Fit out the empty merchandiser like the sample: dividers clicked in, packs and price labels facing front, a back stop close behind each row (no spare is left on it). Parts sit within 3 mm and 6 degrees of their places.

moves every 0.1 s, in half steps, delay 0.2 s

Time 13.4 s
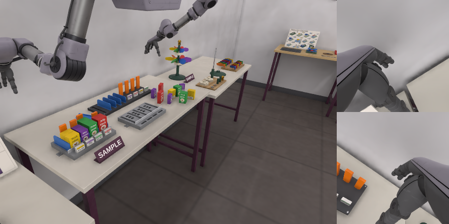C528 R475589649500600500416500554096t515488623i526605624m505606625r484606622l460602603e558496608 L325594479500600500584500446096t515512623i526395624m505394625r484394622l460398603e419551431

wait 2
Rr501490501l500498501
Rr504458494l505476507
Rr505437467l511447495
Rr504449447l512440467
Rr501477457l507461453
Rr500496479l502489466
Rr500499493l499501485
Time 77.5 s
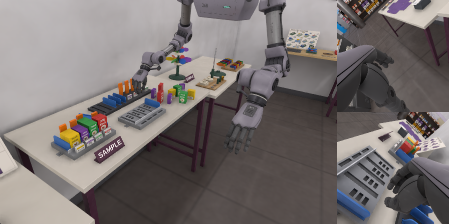C528 R459630567495600496453495412016t515532624i522562625m505562625r489540566l473537559e527554643 L566605410500600500566500575096t515512623i526395624m505394625r484394622l460398603e627562495

R382514504504504496500
R384520504504504498500
R386526502502506498500
R400534502502506498500
R418542503502504498500
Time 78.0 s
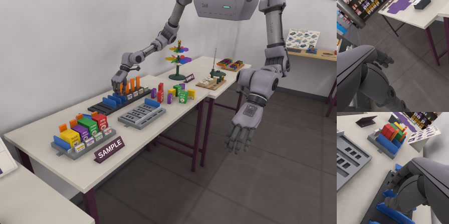C528 R431633568498600499449498414016t515532624i522562625m505562626r489540566l473537559e501555634 L566605410500600500566500575096t515512623i526395624m505394625r484394622l460398603e627562495

R454544501
R486540500
R502538502
R502532500
R500518500
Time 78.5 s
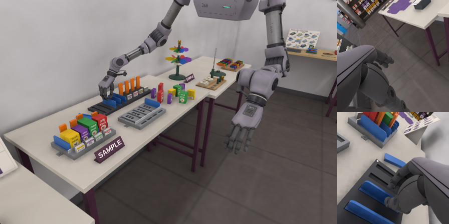C528 R411644569500600499446500416016t515532624i522562625m505562626r489540566l473537559e487556617 L566605410500600500566500575096t515512623i526395624m505394625r484394622l460398603e627562495

hold
hold
hold
Rt500501500i500499500m500498500
Rt500504500i500496500m500495500
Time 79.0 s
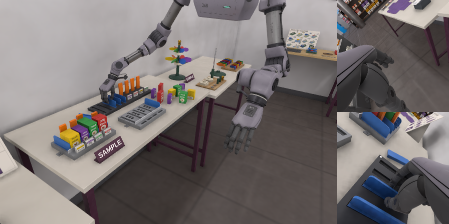C528 R411649569500600500446500416016t515532624i522562625m505562626r489540566l473537559e487557614 L566605410500600500566500575096t515512623i526395624m505394625r484394622l460398603e627562495

Rm500495500
Rt500504500i500495500m500494500
Rt500504500i500495500m500494500
Ri500495500m500494500
Rt500504500i500495500m500495499
Rt500501500i500498500m500498499
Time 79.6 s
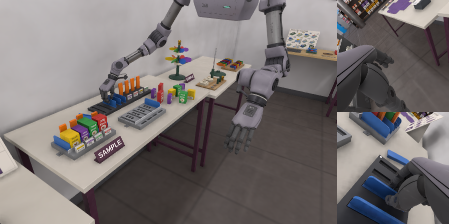C528 R411649569500600500446500416005t515536624i521557625m505555626r489540566l473537559e487557614 L566605410500600500566500575096t515512623i526395624m505394625r484394622l460398603e627562495

R500502500t501511496i500496498m500494497r500500499l500500499
Rt503521491i499491496m500490494r500500497l500500497
R500494500t504527487i499488494m500486492
R500464500r500500497
R506436500502500500500i499487494m500485492r500500497l500500498
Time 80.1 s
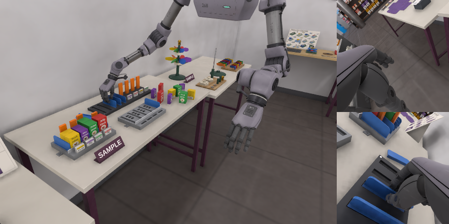C528 R411649569500600500446500416000t515539624i521553625m505553626r489540565l473537558e487557614 L566605410500600500566500575096t515512623i526395624m505394625r484394622l460398603e627562495

R542434491504500498500t503524489i499486494l500500498
R586448475506500496500r500500497l500500498
R619468468510500494500r500501497l500500498
R629480464510500494500
R631490464510500494500r500501498l500501498
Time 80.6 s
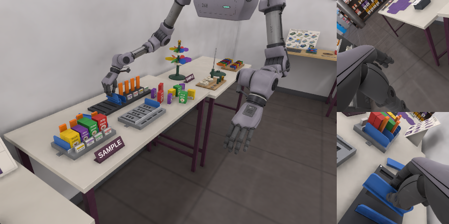C528 R420636566501600503447503416000t515540623i521554625m505552626r489540560l473537555e495557626 L566605410500600500566500575096t515512623i526395624m505394625r484394622l460398603e627562495

R629498464510500494500
R629506464512500494500r500501498l500501498
R627514464512500494500
R598522472508500496500
R566528481506498496500r500501499l500501499
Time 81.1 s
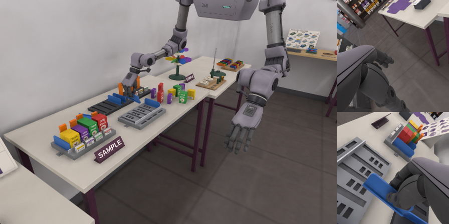C528 R454633557506599513447514417000t515540623i521554625m505552626r488541557l473538552e523563623 L566605410500600500566500575096t515512623i526395624m505394625r484394622l460398603e627562495

R532520493
hold
hold
hold
R502512500494494502500
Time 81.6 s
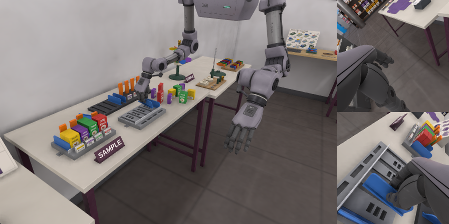C528 R470638553508598518448519417000t515540623i521554625m505552626r488543556l472539551e538565615 L566605410500600500566500575096t515512623i526395624m505394625r484394622l460398603e627562495

R504522500488488504500
R506526502486484506500
R504524500486486506500
R502520500490492504500
R500512500
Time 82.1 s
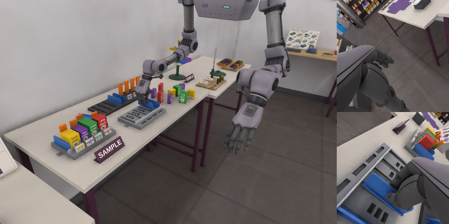C528 R471641553505599513452514413000t515540623i521554625m505552626r488543555l472539551e537564617 L566605410500600500566500575096t515512623i526395624m505394625r484394622l460398603e627562495

R504506498
R506502494
R504502496498500496500
R498502498
R496502498496500498500
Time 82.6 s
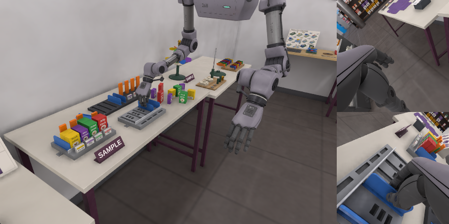C528 R472645553502600507457508410000t515540623i521554625m505552626r488543555l472539551e537564618 L566605410500600500566500575096t515512623i526395624m505394625r484394622l460398603e627562495

R498502498494500502500
R502502504486500508500
R506504510478500514500
R508506512478500514500
R504506510486500510500
